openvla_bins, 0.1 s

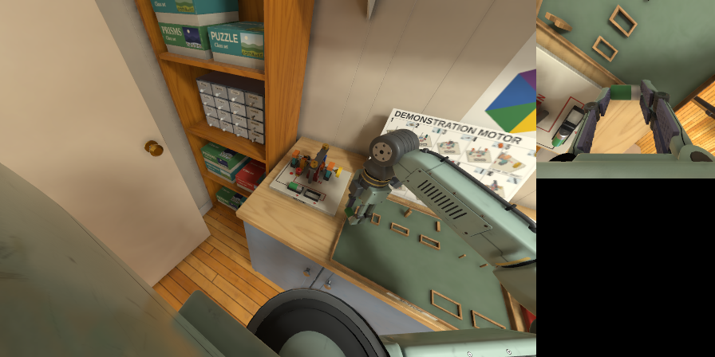R 270 104 563, 0 70 72, 12 71 -69, 47. Base. Camera 562, 0 -69 -72

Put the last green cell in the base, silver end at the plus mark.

114 117 139 128 106 104 77 128 128 128
